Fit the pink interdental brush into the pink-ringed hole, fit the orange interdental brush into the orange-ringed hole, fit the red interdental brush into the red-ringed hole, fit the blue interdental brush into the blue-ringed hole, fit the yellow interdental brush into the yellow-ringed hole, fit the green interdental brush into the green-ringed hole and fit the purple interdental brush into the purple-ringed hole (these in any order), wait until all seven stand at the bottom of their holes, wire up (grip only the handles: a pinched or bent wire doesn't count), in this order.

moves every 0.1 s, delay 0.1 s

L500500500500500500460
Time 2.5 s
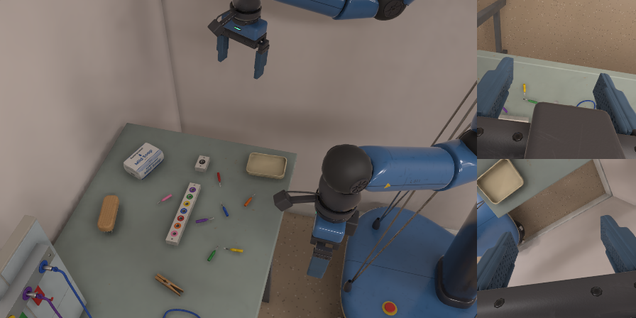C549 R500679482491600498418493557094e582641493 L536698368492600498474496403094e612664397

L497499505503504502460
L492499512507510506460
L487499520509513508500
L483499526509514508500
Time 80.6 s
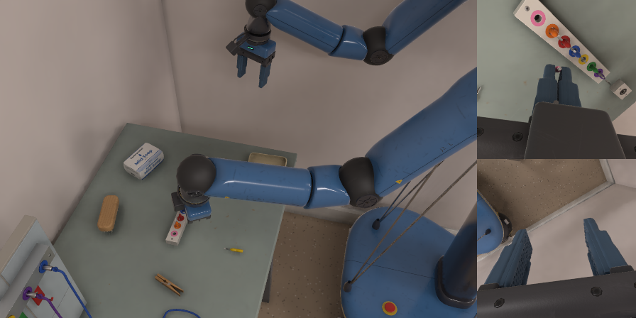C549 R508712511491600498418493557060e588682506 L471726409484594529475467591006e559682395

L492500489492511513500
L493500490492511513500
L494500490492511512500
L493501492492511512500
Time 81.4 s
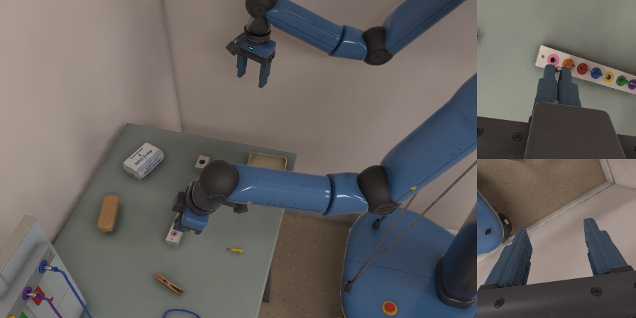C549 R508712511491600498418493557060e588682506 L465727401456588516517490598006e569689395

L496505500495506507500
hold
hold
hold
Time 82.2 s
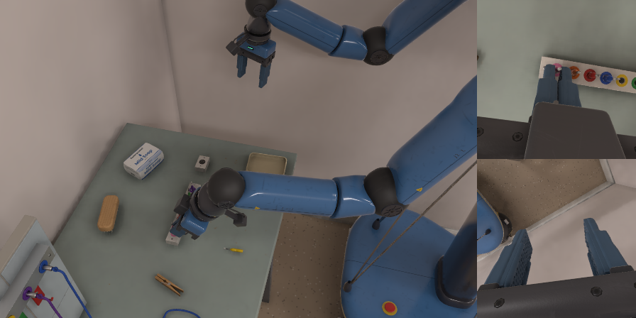C549 R508712511491600498418493557060e588682506 L462731401448584514527500596006e573691396

L500506500
L501506500
L501504500
hold
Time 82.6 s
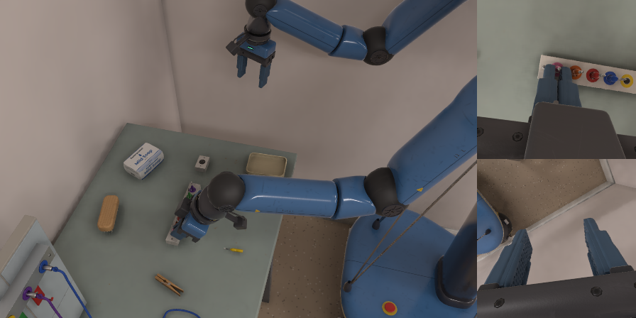C549 R508712511491600498418493557060e588682506 L463734401448584514527500596006e573691396

hold
L500500500500500500514
L500500500500500500507
hold
hold
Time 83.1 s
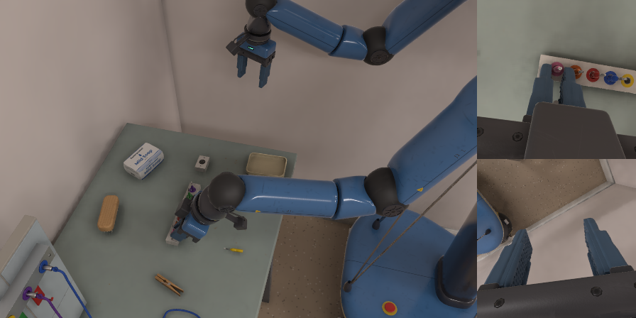C549 R508712511491600498418493557060e588682506 L463734401448584514527500596019e573691396

hold
hold
hold
hold
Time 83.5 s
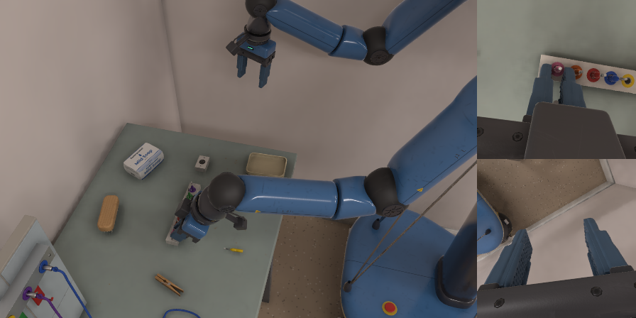C549 R508712511491600498418493557060e588682506 L463734401448584514527500596013e573691396

L501499500501500501500
L509494498501499503500
L519488495501498505505
L531488492501498507500
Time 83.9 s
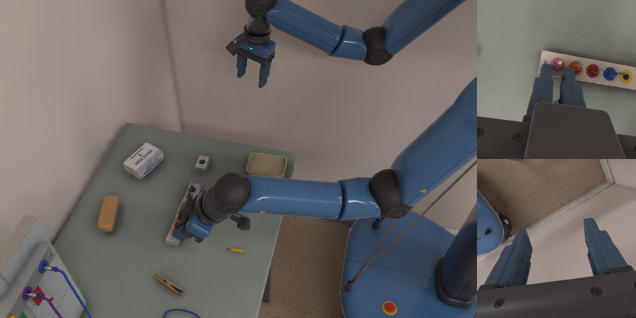C549 R508712511491600498418494557060e588682506 L465733401445582515526500597013e575692396

L541490489502498507500
L548494487502498507500
L549497487501498507500
L544501488501497507500
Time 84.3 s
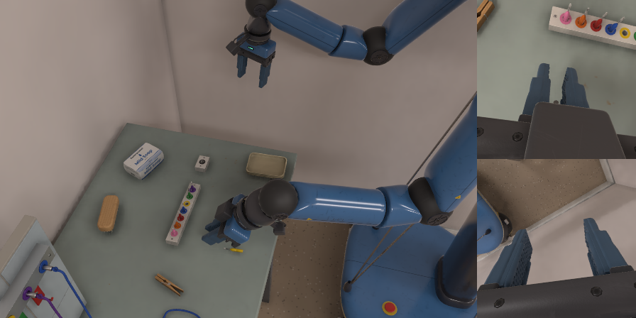C549 R508712511491600498418494557060e588682506 L484729395436576514522500597018e596699396

L536504490502497507500
L521508494502498506500
R500500500 L508510498501498506500
L502508499
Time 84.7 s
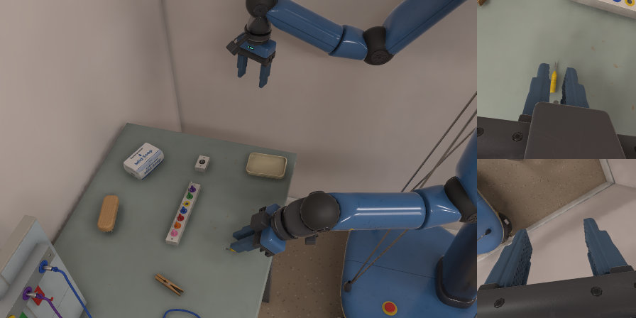C549 R508712511491600498418493557060e588682506 L497731392428568514519500598018e616700398

L500503500
hold
hold
L497505501
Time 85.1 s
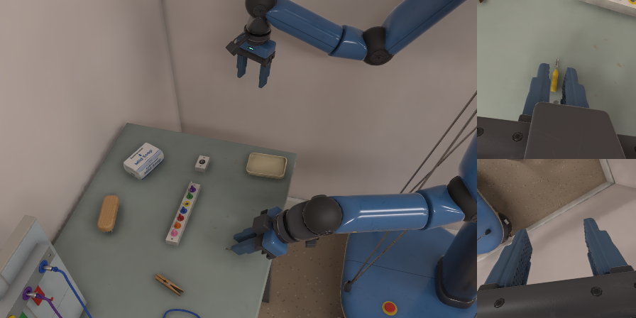C549 R508712511491600498418493557060e588682506 L497732392427567513518500598018e618700398

L494510502
L494511502
L496508500
L499504500
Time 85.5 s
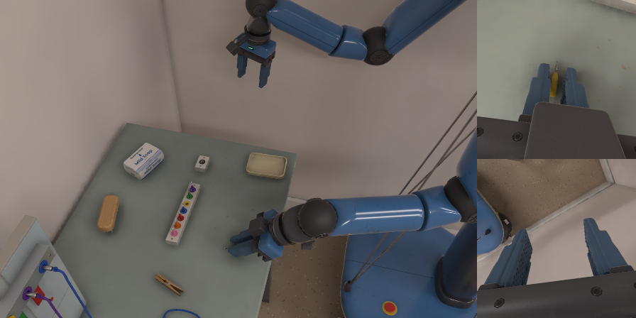C549 R508712511491600498418493557060e588682506 L495736392427567513518500598018e616700398

hold
hold
L500501500500500500489
hold
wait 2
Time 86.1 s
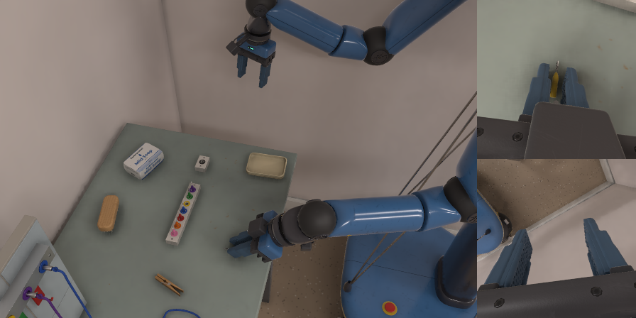C549 R508712511491600498418493557060e588682506 L494737392427567513518500598018e616700398

hold
hold
hold
L500501499500500500497
hold
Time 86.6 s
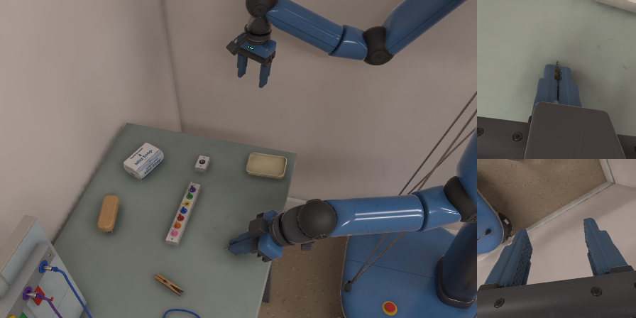C549 R508712511491600498418493557060e588682506 L495737393427567513518500598006e616700398

hold
L500497498500507500507
L500493497500514500500
L499492494500517500500
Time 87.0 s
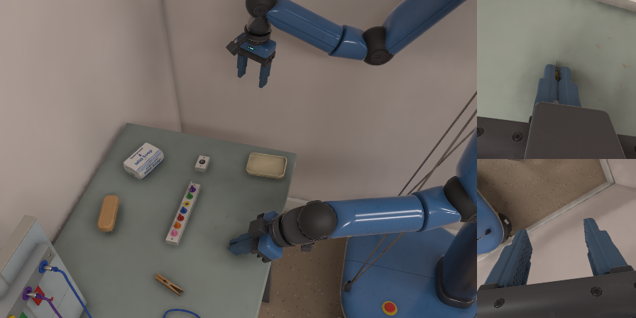C549 R508712511491600498418493557060e588682506 L495736392427567517522500597005e616700398

L500494490500518500500
L500496486500518499500
L500497483500517500500
L500498481500517500500
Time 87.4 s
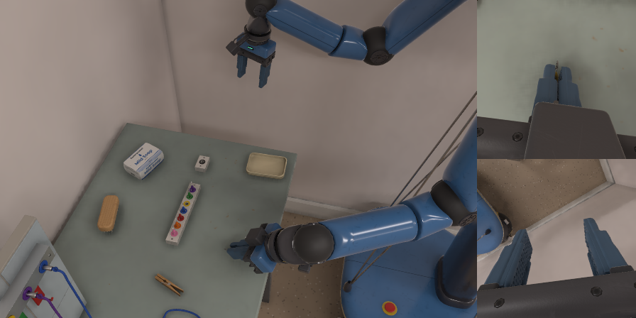C549 R508712511491600498418493557060e588682506 L495734388435567535547500588006e608700395

L500499480500517500500
L500499480500517500500
L501500481500517500500
L500500482500517499500
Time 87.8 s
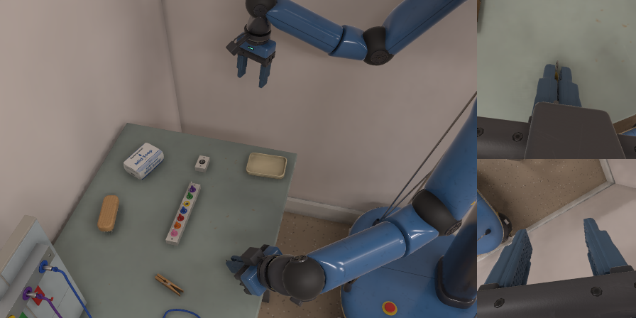C549 R508712511491600498418493557060e588682506 L495733379446566551569500573006e596698388

L500501483499517499500
L501502485499517500500
L500503488500517500500
L500505492500517500500
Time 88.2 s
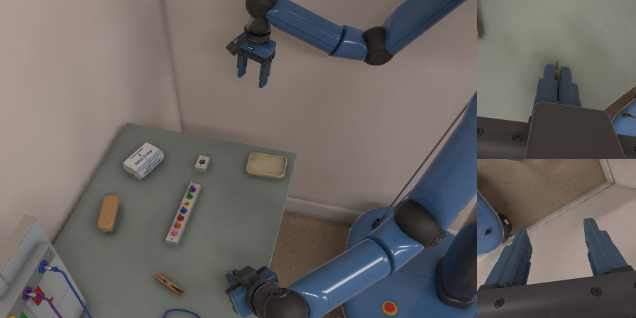C549 R508712511491600498418493557060e588682506 L495734372461567564585500552006e584693378

L500506496499516500500
L500505499499510500500
L500504500
hold
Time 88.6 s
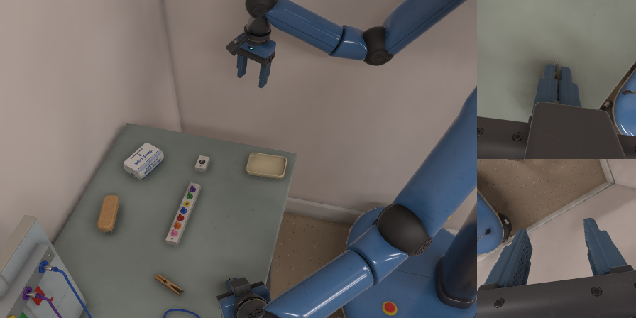C549 R508712511491600498418493557060e588682506 L495736370476567571595500532006e575688372

hold
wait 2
L501500500500500499514
L501500500500500500512
hold
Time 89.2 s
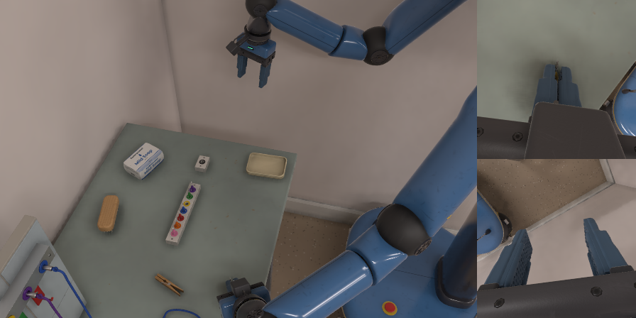C549 R508712511491600498418493557060e588682506 L495737370476567570595500532006e575688372

L500500500500500500500
hold
hold
hold
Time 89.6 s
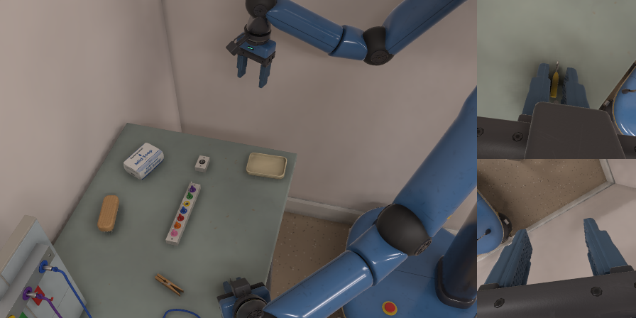C549 R508712511491600498418493557060e588682506 L495737370476567571595500532018e575688372

hold
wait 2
L500497500493500497500
L500493500485500495500
L500492501483500494500
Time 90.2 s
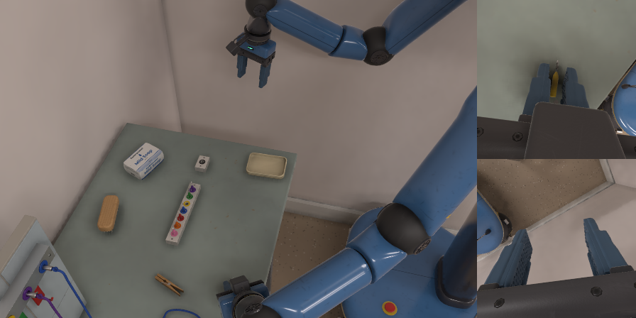C549 R508712511491600498418493557060e588682506 L495736370478573565595500532018e575688373

L500494501483500494500
L500496500483500494500
L500497500483500494500
L500498500483500494500
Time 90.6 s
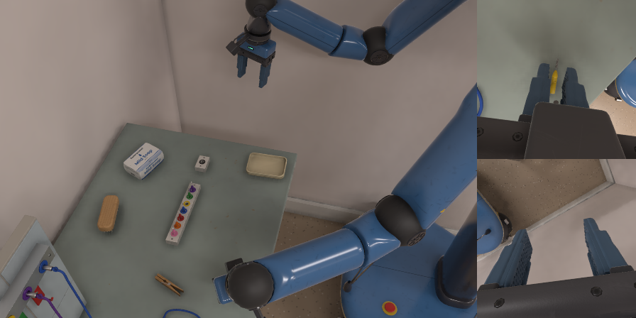C549 R508712511491600498418493557060e588682506 L495734370486589544595500532018e575689378

L500498500483500494500
L500499500483500494500
L500499501482500495500
L500499501483500494500
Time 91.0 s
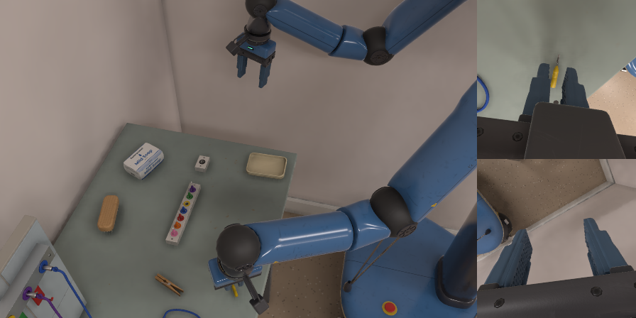C549 R508712511491600498418493557060e588682506 L495733370494598519595500532018e573690383

L500499500483500494500
L500499500483500494500
L500499500483501494500
L500499500483501494500
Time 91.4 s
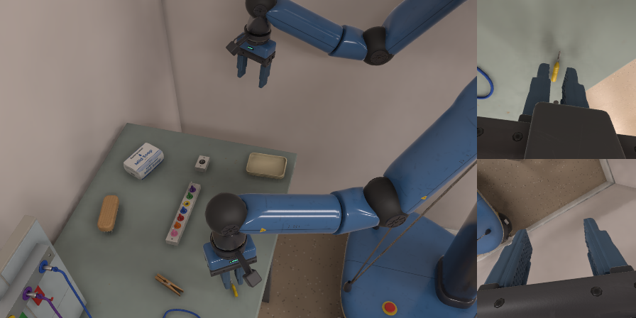C549 R508712511491600498418493557060e588682506 L495733370503600492595500532018e571689389

L500499501483500494500
L500499501482500494500
L500499500482500494500
L500499500483500495500
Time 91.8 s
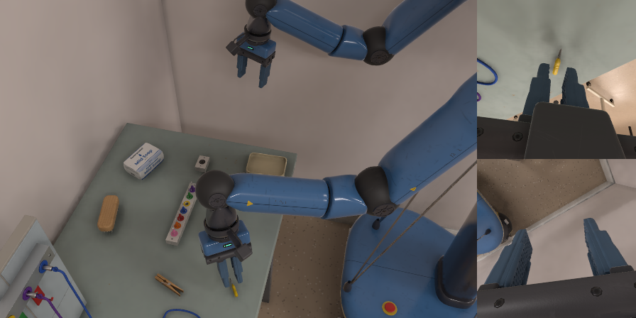C549 R508712511491600498418493557060e588682506 L495732370512593466595500532018e567688394

L500499500483500495500
L500499500483500494500
L500499500483500494500
L501500501483500494500
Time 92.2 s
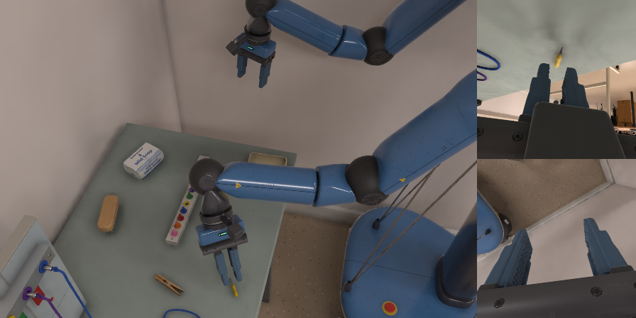C549 R508712511491600498418493557060e588682506 L495732370520580443595500532018e563685399

L500500501483500494500
L500499500483500494500
L500499500484500495500
L500499500490500497500
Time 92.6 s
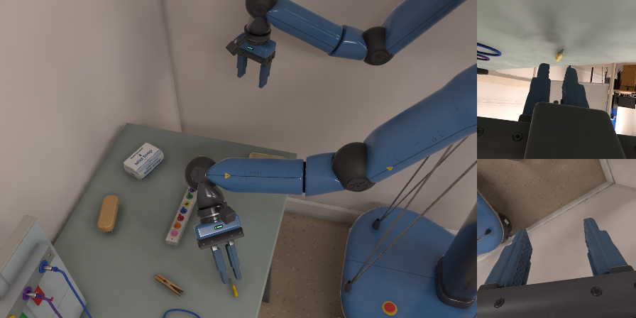C549 R508712511491600498418493557060e588682506 L494732370526560424595500532018e558681404

hold
L501500500
hold
hold
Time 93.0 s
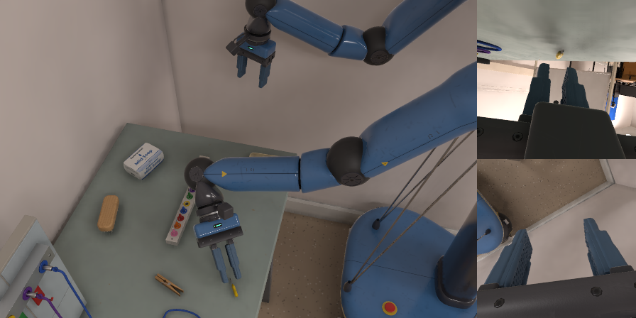C549 R508712511491600498418493557060e588682506 L495732370527555421595500532018e555678406

hold
L502505496500501500500
L503511492
L503511493
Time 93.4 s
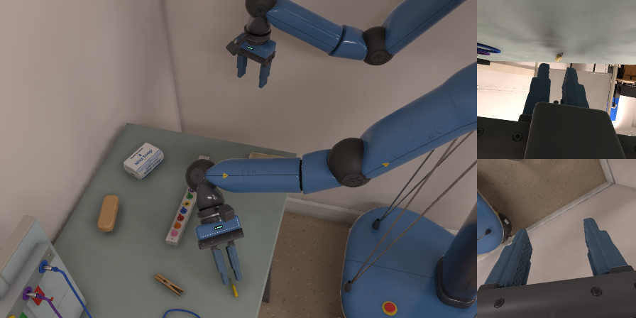C549 R508712511491600498418494557060e588682506 L495734369526555421595500531018e556679405

L502508496
hold
L500501499
hold
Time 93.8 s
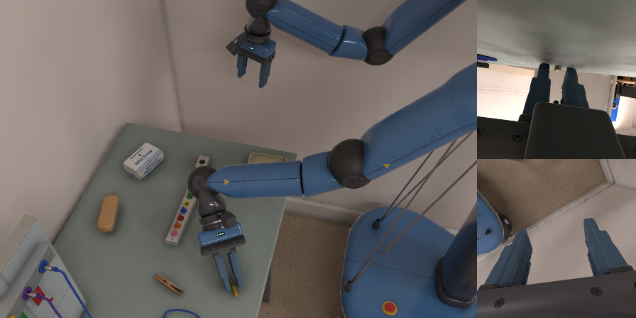C549 R508712511491600498418493557060e588682506 L496736367526555421595500531018e556679405

L500501499501500500489
hold
hold
hold
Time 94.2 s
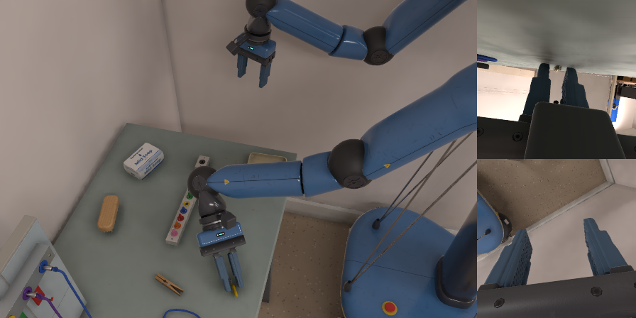C549 R508712511491600498418493557060e588682506 L496736367526555421595500531018e556679405

hold
hold
hold
L501501500500500500497
hold
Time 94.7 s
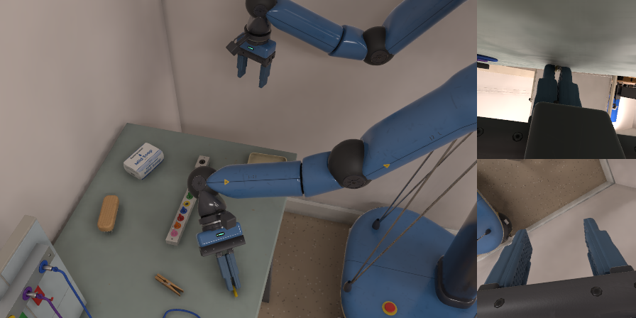C549 R508712511491600498418493557060e588682506 L495736367526555421595500531006e556679405

hold
L500492501505497505507
L499484502510494510500
L497483506511492512500
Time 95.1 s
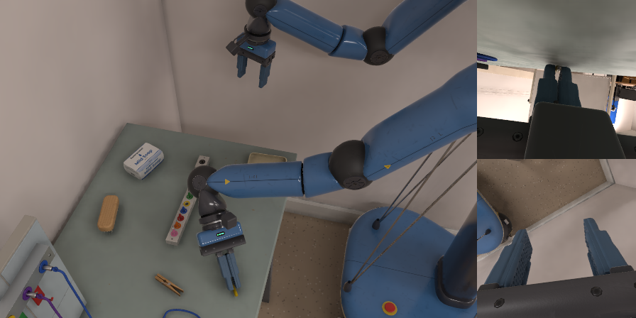C549 R508712511491600498418494557060e588682506 L495735368526558423594502533005e557680404

L496487511511492511500
L494491515511492511500
L492494517511492511500
L491495520511492512500
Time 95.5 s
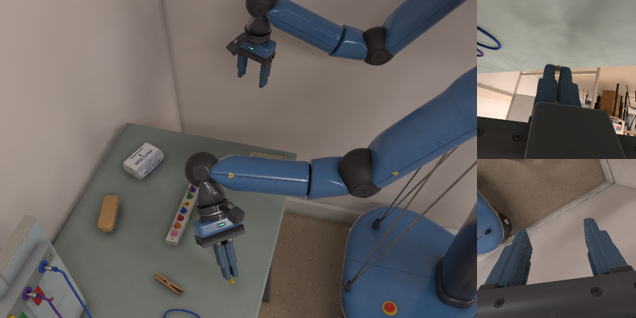C549 R508712511491600498418493557060e588682506 L494729372522575438588512545006e560683402

L490496522511493512500
L490497523511493511500
L489497524511492511500
L488497526511492512500
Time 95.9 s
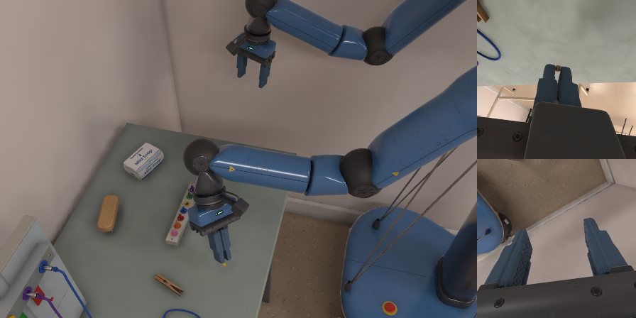C549 R508712511491600498418493557060e588682506 L489728382514587454580518557006e561683402

L488498527512493512500
L488499527512493512500
L488498527511492512500
L488498527511492512500
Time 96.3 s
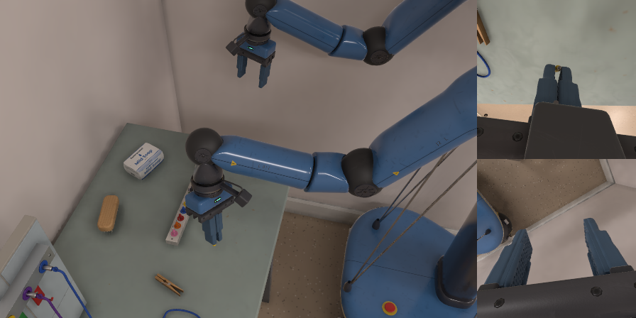C549 R508712511491600498418493557060e588682506 L484727393502596471569520570006e561684403

L488498527512493511500
L489499526511493511500
L488499526511492512500
L489499524512492512500
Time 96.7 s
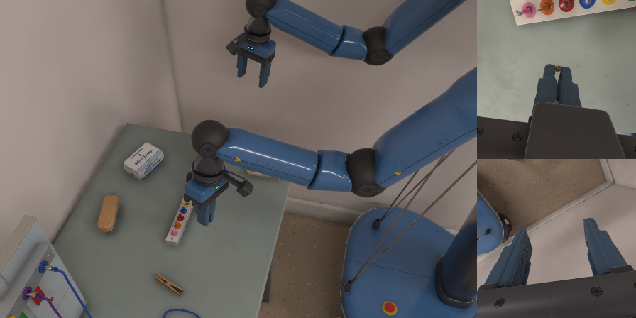C549 R508712511491600498418493557060e588682506 L479726405487598486556519580006e564685404

L490499522512493512500
L490500521511493512500
L490501519511492512500
L491502516511492512500
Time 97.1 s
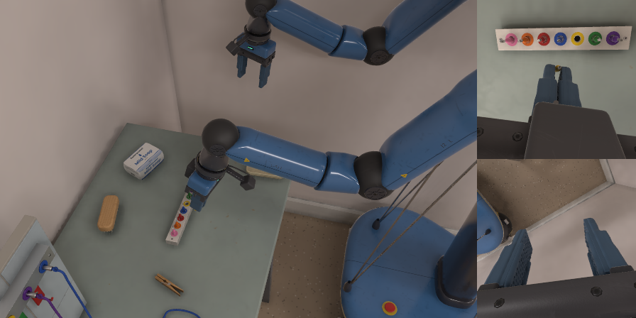C549 R508712511491600498418493557060e588682506 L474726416470595501543513589006e568688404

L492504513511493512500
L491507509511493512500
L492509505511493511500
L496506502507496507500
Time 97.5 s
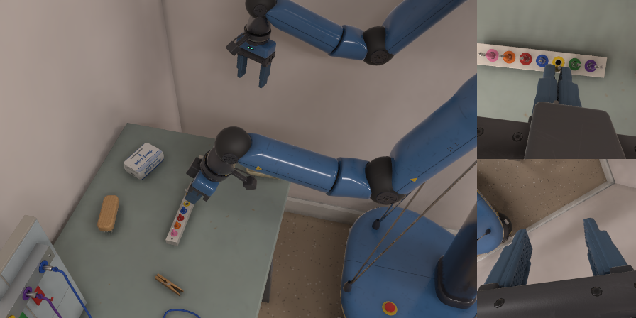C549 R508712511491600498418493557060e588682506 L469728422453587512531504595006e575691403

L499501500502499503500
hold
hold
L501503500
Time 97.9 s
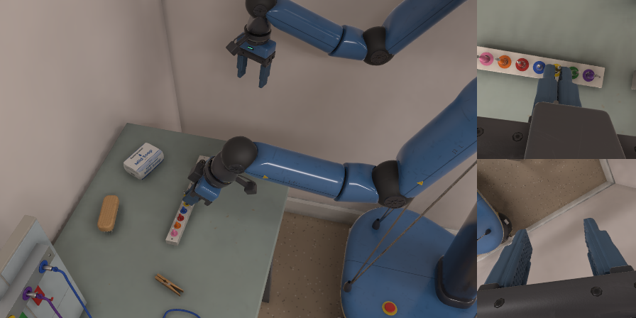C549 R508712511491600498418493557060e588682506 L468729422447583515527500596006e578693402

L501507500
L500508500
L500506500
L500506500
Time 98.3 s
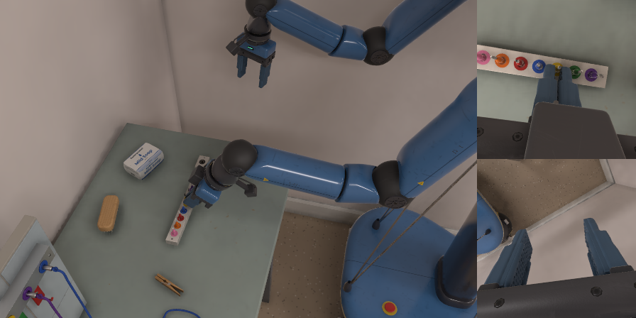C549 R508712511491600498418493557060e588682506 L468732422447583515527500596006e578693402

L500508500
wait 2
L500500500500500500514
L500500500500500500507
hold
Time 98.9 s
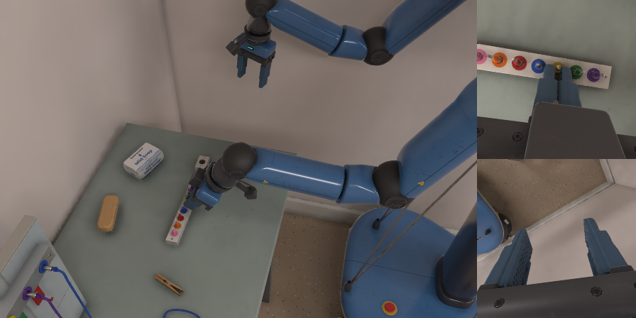C549 R508712511491600498418493557060e588682506 L468734422447583515527500596006e578693402

hold
hold
hold
L502499499500500501500
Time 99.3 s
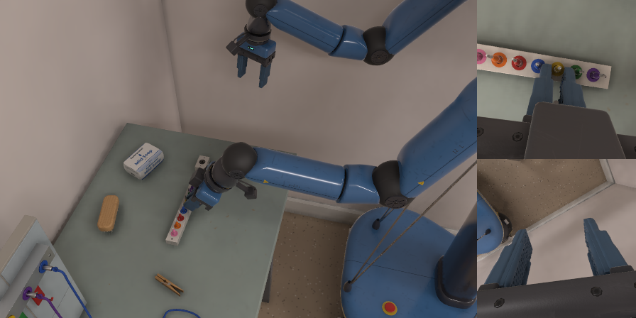C549 R508712511491600498418493557060e588682506 L468734422447583515527500596013e578693402

L508492497501500503500
L515484494502500506540
L521477489502500508540
L524471484502500508540
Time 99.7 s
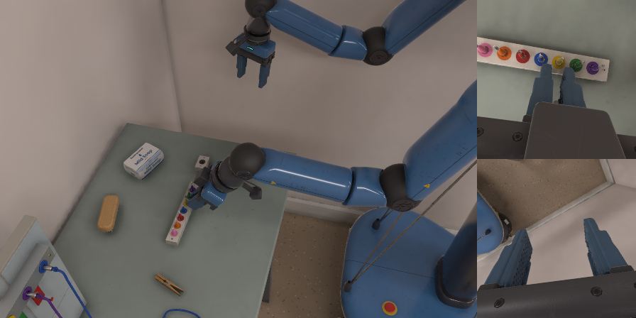C549 R508713511491600498418494557060e588682506 L472731421443580516527500596013e584695401

L525468481502500508539
L524469481502500508500
L520473483502500508500
L515479487502500507500
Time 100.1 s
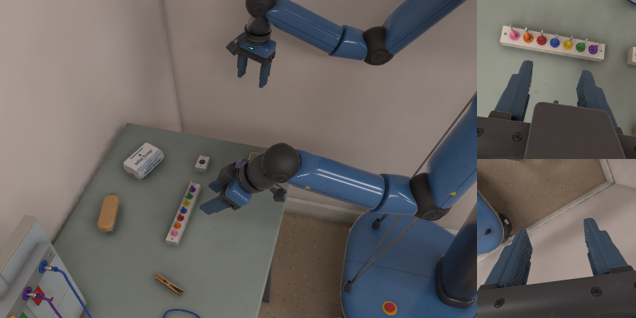C549 R508712511491600498418493557060e588682506 L483717413433572519527500596053e598699398

L508489493502500504500
L503497498
hold
hold
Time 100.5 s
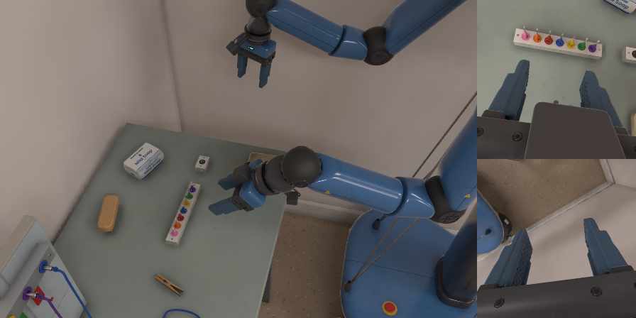C549 R508712511491600498418493557060e588682506 L487712410429567520527500596060e604700398

hold
hold
hold
hold
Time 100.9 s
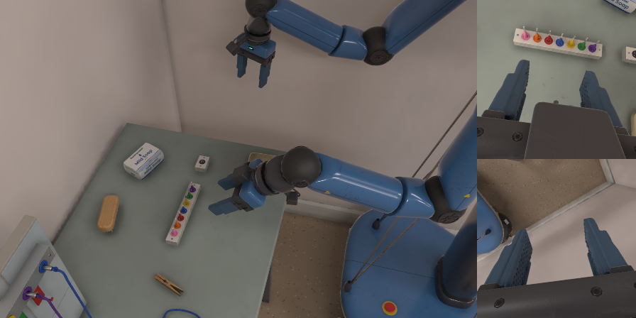C549 R508712511491600498418493557060e588682506 L487712410429567520527500596060e604700398

hold
hold
hold
hold
